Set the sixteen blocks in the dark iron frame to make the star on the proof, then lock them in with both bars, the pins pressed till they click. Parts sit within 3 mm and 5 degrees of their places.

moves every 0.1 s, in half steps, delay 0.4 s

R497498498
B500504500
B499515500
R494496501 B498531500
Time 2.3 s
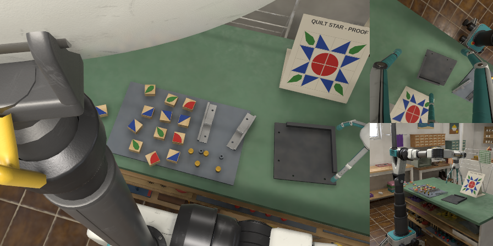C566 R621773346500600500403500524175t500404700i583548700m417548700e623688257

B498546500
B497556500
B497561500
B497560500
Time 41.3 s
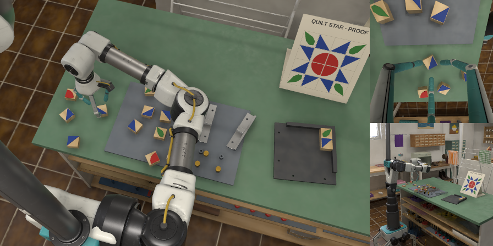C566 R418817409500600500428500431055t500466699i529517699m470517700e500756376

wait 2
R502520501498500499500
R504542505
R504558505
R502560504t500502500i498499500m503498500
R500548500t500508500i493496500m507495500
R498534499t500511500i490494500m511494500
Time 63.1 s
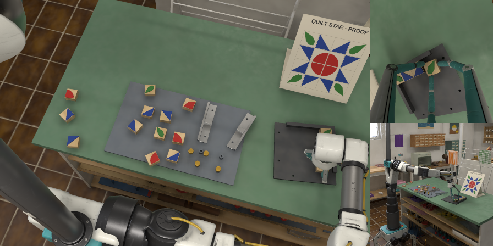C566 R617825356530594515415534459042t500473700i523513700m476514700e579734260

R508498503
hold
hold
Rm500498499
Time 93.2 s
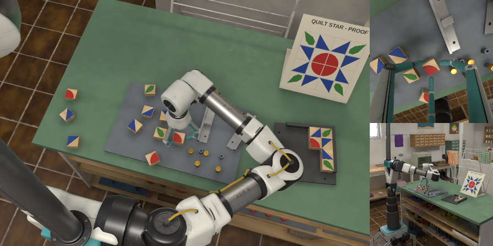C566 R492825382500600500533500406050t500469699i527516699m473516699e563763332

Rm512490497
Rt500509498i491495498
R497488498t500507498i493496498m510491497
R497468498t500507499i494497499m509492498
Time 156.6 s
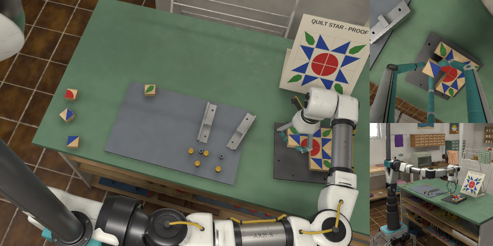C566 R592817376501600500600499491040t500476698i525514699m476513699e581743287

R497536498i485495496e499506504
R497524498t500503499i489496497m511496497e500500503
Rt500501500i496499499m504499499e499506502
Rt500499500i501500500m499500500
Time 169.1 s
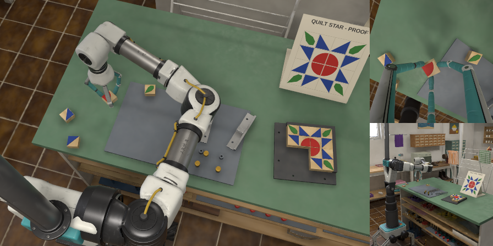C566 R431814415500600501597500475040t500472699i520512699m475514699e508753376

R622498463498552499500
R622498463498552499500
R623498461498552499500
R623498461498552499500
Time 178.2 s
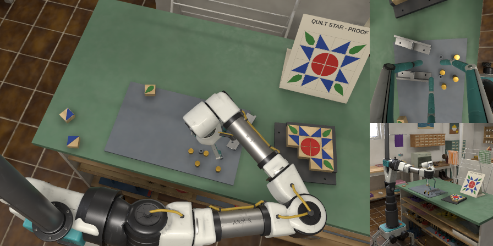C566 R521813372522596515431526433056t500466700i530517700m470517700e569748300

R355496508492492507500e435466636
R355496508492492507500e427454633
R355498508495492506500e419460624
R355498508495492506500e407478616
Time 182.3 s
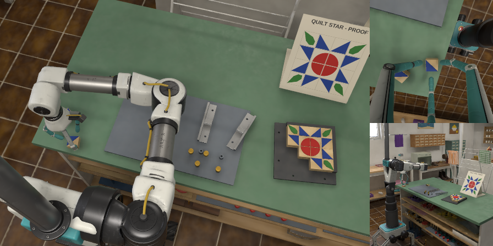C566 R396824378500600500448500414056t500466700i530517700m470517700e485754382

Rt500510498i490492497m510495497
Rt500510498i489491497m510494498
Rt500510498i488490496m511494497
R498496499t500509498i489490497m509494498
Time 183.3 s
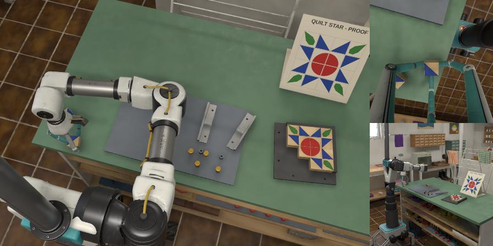C566 R396828378500600500448500414040t500472698i524514699m479512698e485757381

R635472482
R646488481
R649494480498502499500
R649498480i493493498m504497499
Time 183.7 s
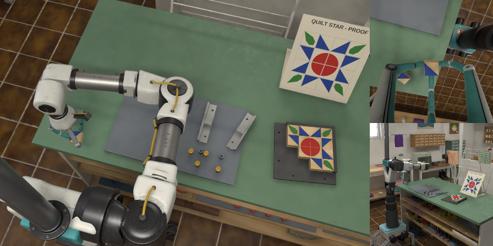C566 R404816377499600500448500414041t500472699i524514699m479512699e490751381

R647498479500502497500
R646498481500502497500
R646498481
R646498481
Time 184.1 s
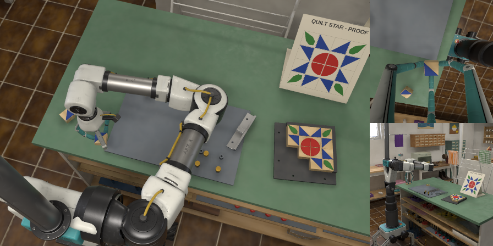C566 R427814375499600500448500415041t500472699i524514699m479512698e513749375

R647498479
R647498479501502498500e616478352
R646498481
R646498481
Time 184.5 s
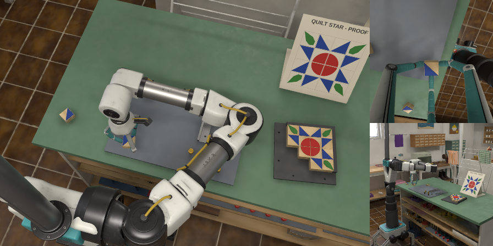C566 R449814373499600500447500415041t500472699i524514699m479512699e536749360

R646498481498502499500
R647498482
R647498482500502497500
R647496482500502497500
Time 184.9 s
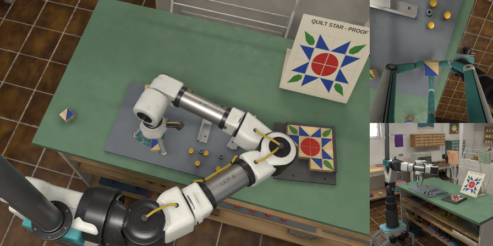C566 R476814370499600501446500416041t500472699i524514699m479512699e556746337

R647498479t500506499i493492498m503497499
R647498479
R647498479501502498500
R647496482
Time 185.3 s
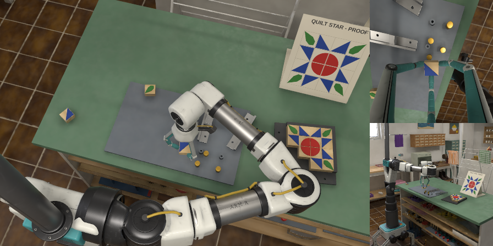C566 R500814367499600500446500416041t500472699i524514699m479512699e567743312

R647496482
R647496482500502497500
R647496482
R647496479501502498500
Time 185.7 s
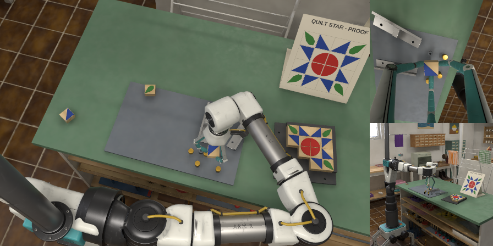C566 R525814364500600500445500417041t500471699i524513699m479512699e570740290

R647498479501502498500
R647498479
R649498480
R646496481500502497500
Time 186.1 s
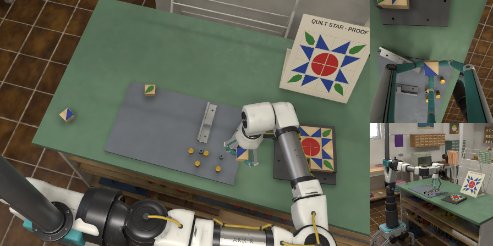C566 R549814362500600500444500417041t500471699i524513699m479512699e569738276

R643496481
R633498481501502498500t500507498m502497499
R611506485501502498500
R584514487
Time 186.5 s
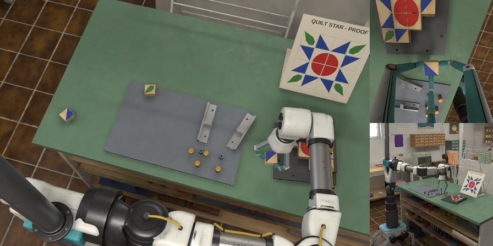C566 R573814359500600500443500417041t500471699i524513699m479512699e568736270

R550516492
R525514496
hold
hold
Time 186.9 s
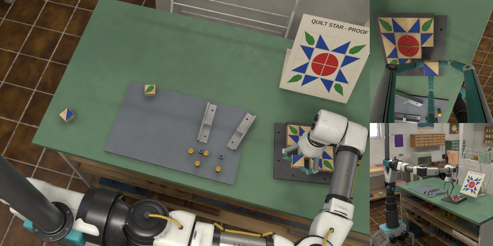C566 R595815356499600500443500418041t500472699i524513699m478511698e568736270

hold
hold
hold
hold
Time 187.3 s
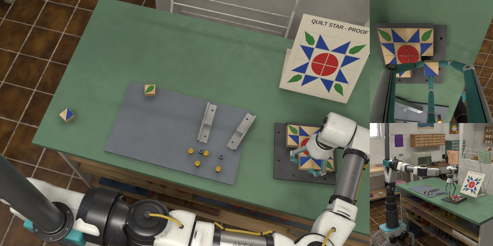C566 R600817356500600500442500418041t500472699i524513699m478511698e569737271

R496496499
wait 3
R498512493500502500500t500510498i491491497m505497499
R500530490t500512497i489489496m508495498
R500544490499504502500i488489496
R499546492
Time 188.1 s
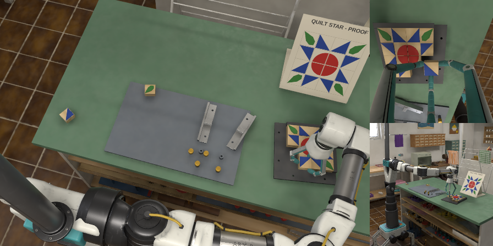C566 R600817356500600500442500418041t500472699i524513699m478511698e569737271

R498536496t500511498
R497524498t500508498i491491497m505496498
Rt500503499i497497499m502499499
Rt500499500i501500500m499500500
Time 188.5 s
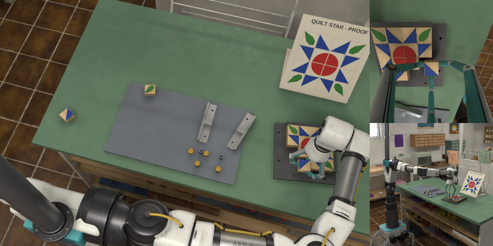C566 R600822355500600500441500419040t500472699i524513699m479512698e569737271

Rt500499500i501501500m499501500
Rt500498500i501501500m498501500
R497498498i501501500
R497498498502500497500i501500500
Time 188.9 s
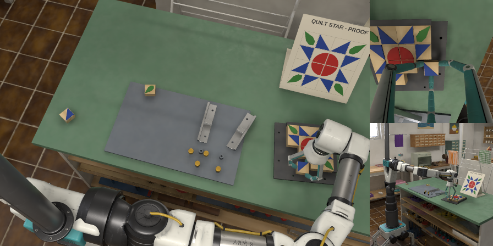C566 R600827355499600500441499419042t500471699i525514699m479512698e569738272

R495496496513498489500i501500500m499501500
R495492494527496480500m497502501
R491488488536496474500
R489488487541500471500t500501501i497499500m501500501
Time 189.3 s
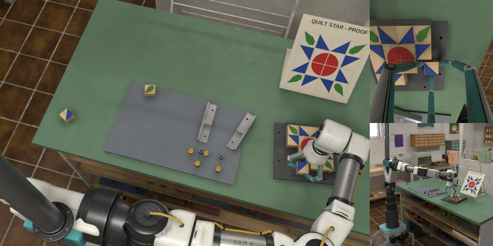C566 R600827355499600500441500419046t500469699i526515700m477513698e569738272

R488490489540506470500t500504501i495498500m503499500
R490492493537512473500
R495494504527522480500t500503499i497498499m504498499
R499496514517530487500t500507498i491495498m509494498
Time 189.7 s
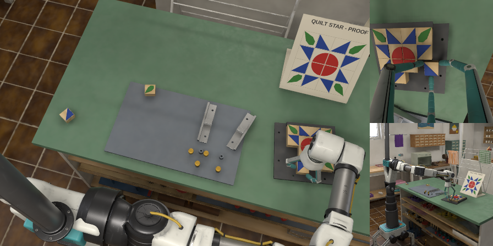C566 R600826355510599513443517420048t500469699i527515700m474515699e567735263

R503498522509526494500t500501500i500500501m500500501
R505500524i502501501m497501501
R505498516i504502501m496502501
R503496510m498501500
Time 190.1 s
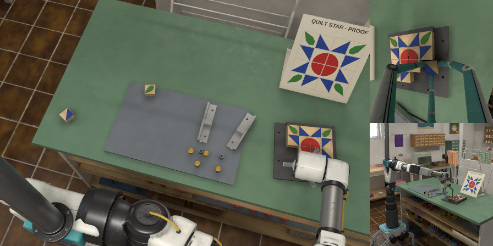C566 R600825355524592529442538428040t500473700i522513699m478513699e563729251

hold
hold
hold
Rm501499500
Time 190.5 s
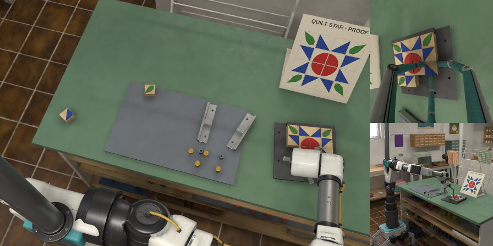C566 R602825358530591530435542436040t500474699i522513700m477513700e564730253

hold
R492494497t500496500i502500499m498501500
R486488489i503500499
R478470486t500495500i504501499m496502499
R474444491498500499500t500495500i505503500m496502500e491498476
R456430502497498500500
R421438516493494502500m498501500
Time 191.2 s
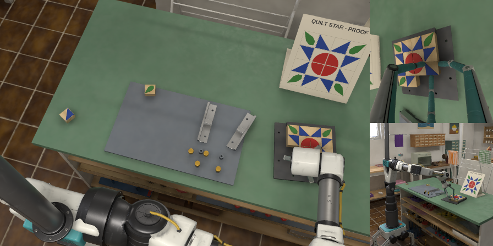C566 R602825359530591530435542436042t500473699i524514700m476514700e564730254

R388458527492492504500
R367478532490490503500
R359488533490490503500
R356494533490490503500
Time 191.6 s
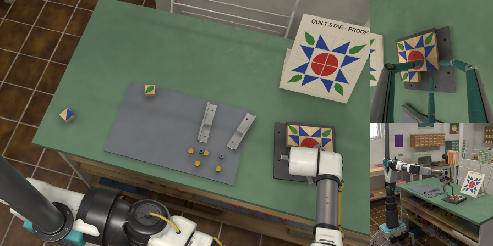C566 R599820357530591530436542436053t500467700i529516699m472516699e562729251

R356496533492492504500
R356498533492492504500
R356498533492492504500
R355496532492490504500
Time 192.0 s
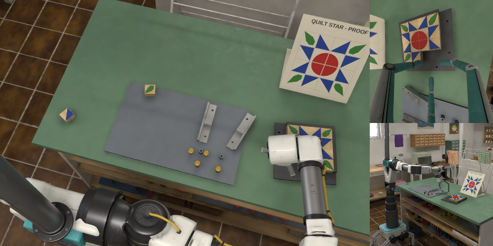C566 R579814362527592527438538431055t500466700i530517699m471517699e564730255

R356496533492490504500
R356496533492490504500e511538617
R356498533492490504500e505538625
R355496535492490504500e498538635
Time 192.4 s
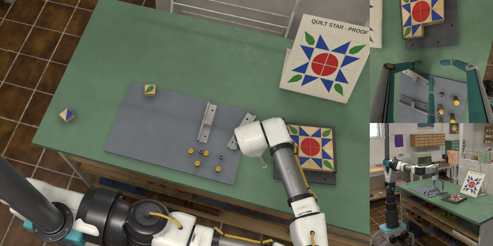C566 R559813367525594525441535427055t500466700i530517699m471517699e568735267

R356496533492490504500e486538644
R355496532492490504500e475540648
R356498533492490504500e464536650
R356496533492490504500e454532650
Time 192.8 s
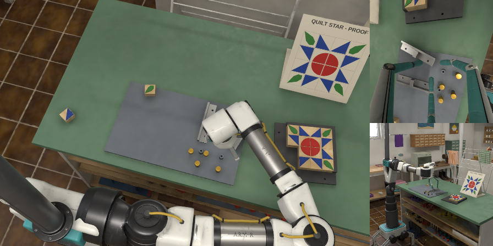C566 R533813372521595521445530422055t500466700i530517699m471517699e570741286

R356498533492490504500
R356498533492490504500
R355496532492490504500e426514637
R356496530494490505500e421496628
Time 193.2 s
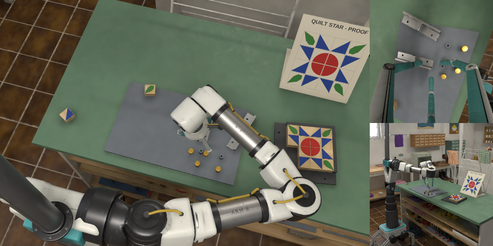C566 R513813377518597518448525419055t500466700i530517699m471517699e566748311

R356496530494490505500e414476623
R356498533494490505500e407470616
R356498533494490505500e402480606
R356496533494490505500
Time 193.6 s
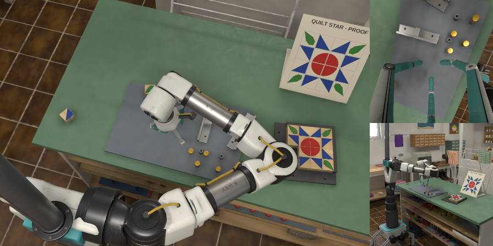C566 R487813383515598514453520414055t500466700i530517699m471517699e555753336

R357496532494490505500
R357496532494490505500
R357498532495490506500
R357498532495490506500
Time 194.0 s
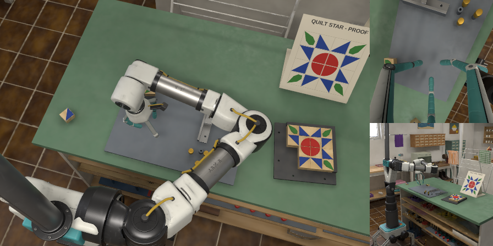C566 R463813388512599511457515411055t500466700i530517699m471517699e539749357

R356498533495490506500
R356498533495490506500
R356498533495490506500
R357498532495490506500
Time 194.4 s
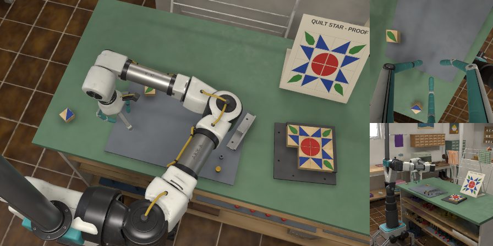C566 R440813393509599508462511408055t500466700i530517699m471517699e520750371

R360498531495490506500
R363498531495490506500
R381506527497492508500
R406518520497492508500
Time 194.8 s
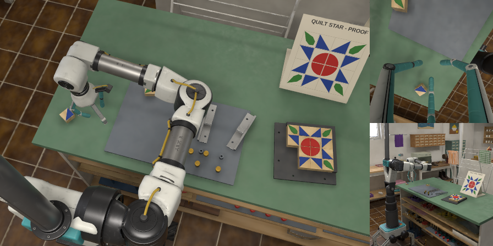C566 R417813399506600504467506406055t500466700i530517699m471517699e499751379

R438526514498494506500
R465524507
R486516502
R494508498502498501500
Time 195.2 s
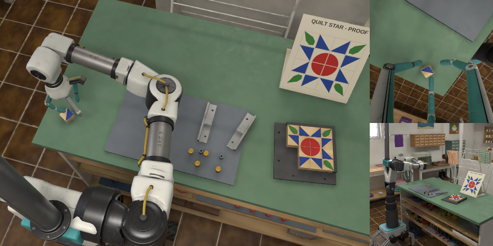C566 R395813404503600501472502404055t500466700i530517699m471517699e479750383

hold
hold
hold
hold
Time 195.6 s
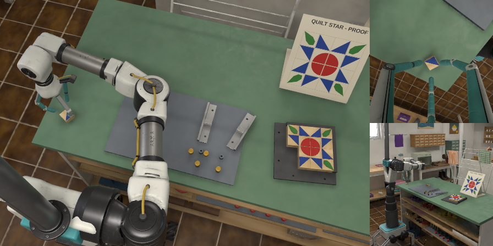C566 R387817405500600500474500403055t500466700i530517699m471517699e472752383

hold
hold
R501500498
R502500497
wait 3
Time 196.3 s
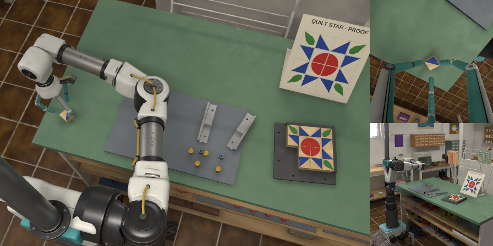C566 R386818405500600500475500403055t500466700i530517699m471517699e472753383

hold
R500518497
R498538496
R498554496
R500556497t500503500i498499500m502499500
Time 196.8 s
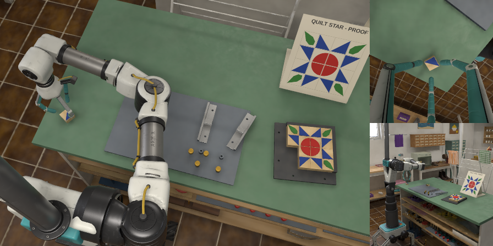C566 R387818405500600500475500403055t500466700i530517699m471517699e473753383

R500546497t500508500i493496500m507496500
R500534497t500512500i490495500m510494500
R498518499t500501500i499500500m501499500
Rt500504498i497498499m505496498
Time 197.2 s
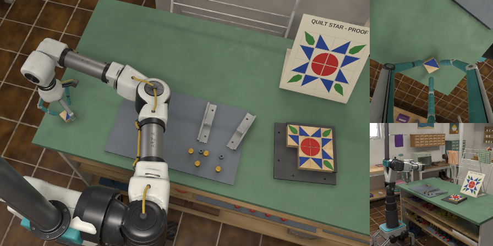C566 R387824405500600500475500403055t500466700i530517699m471517699e473755382

Rt500507497i493496497m510492496
R498500499t500509497i491494497m511491496
Rt500511497i490494497m513489496
Rt500511498
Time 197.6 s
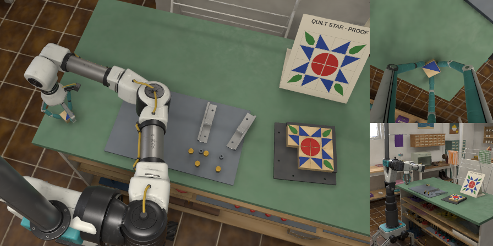C566 R387829405500600500475500403042t500473700i522513699m475516700e473758382

R498488499t500509498i492496498m511490497
R498466499t500508499i494497499m510490498
R508440496500502500500i494498499m509491498
R526416492500504500500i495498499m508491497
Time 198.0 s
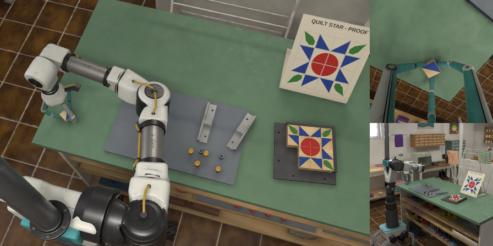C566 R387830405500600500475500403039t500473698i521512698m477515699e473759381

R559416487500510500500t500507498m508491497
R596434481500514500500i496497499
R625460475498516499500
R640480472498518499500t500507499i497498499
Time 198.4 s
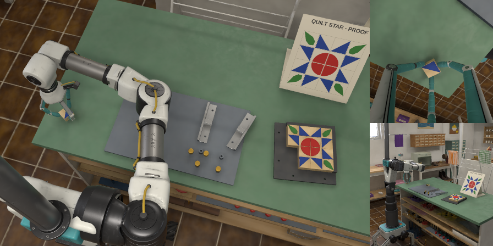C566 R387824405500600500474500403040t500473699i520512698m476515700e473757382

R647490469498518499500
R647496469498518499500m508491497
R647498469498518499500
R646498471498518499500
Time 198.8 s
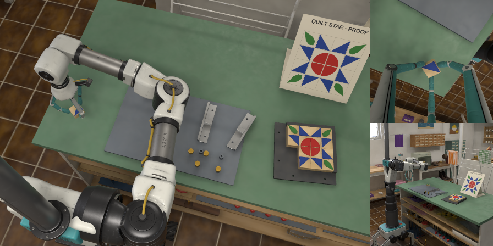C566 R400815403499600501468500405040t500473699i520512698m475515699e487752382

R644498470498518499500
R644498470500518497500
R644498470500518497500
R646498471500518497500
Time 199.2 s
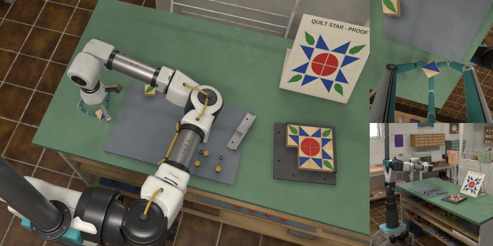C566 R427814398499600500458500409040t500473699i520512698m475514699e510753375

R646498471498518499500
R646498471498518499500
R644498470498518499500
R644496470498518499500i498499500m507491498
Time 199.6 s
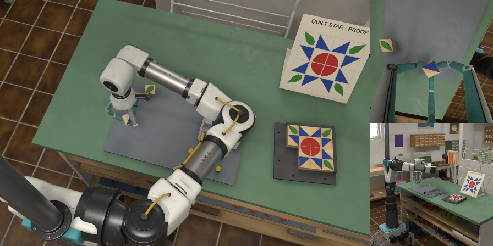C566 R451814393500600501449500414040t500473699i520512698m475514699e531753363

R644496470498518499500
R646496471500518497500
R646498471500518497500
R646498471500518497500
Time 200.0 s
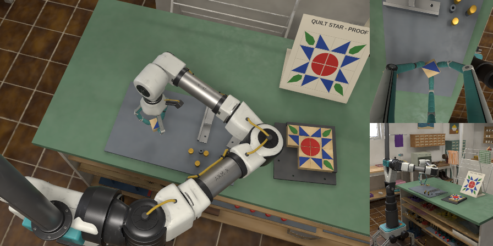C566 R472814389499600500441500419040t500473699i520512698m475514699e549752346

R646496471500518497500
R646496471500518497500
R646496471500518500500
R646496471500518500500
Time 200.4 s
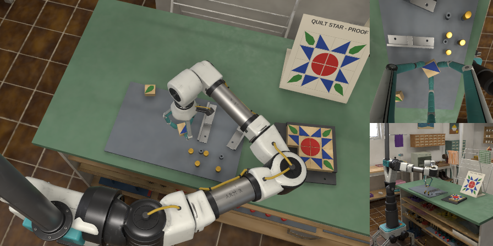C566 R499814384500600500432500426041t500473699i520513699m475514699e561749325

R646496471501518498500
R646498471501518498500
R644498470500518497500
R646496471501518498500
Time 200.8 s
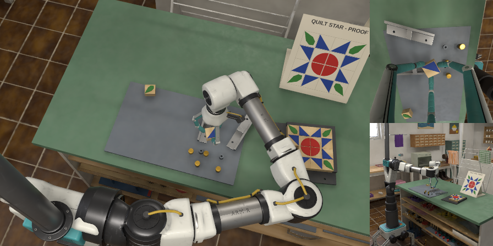C566 R520814381500600500426500433041t500473699i520513699m475514699e568746306

R644496470501518498500i499498499m508492497
R644496470501518498500
R644496470500518497500
R640496472500518497500
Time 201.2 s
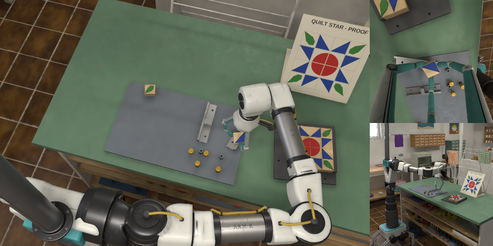C566 R547814376500600500419500441041t500473699i520513699m475514699e570743291

R623502474500516497500
R598510478501516498500
R566516484501512498500
R536516492501508498500
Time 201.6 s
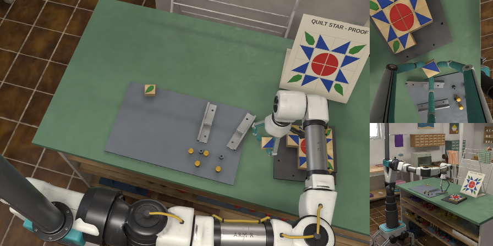C566 R568814372500600500414500449041t500473699i521512698m475514699e570740283

R515512496
hold
hold
R496498499
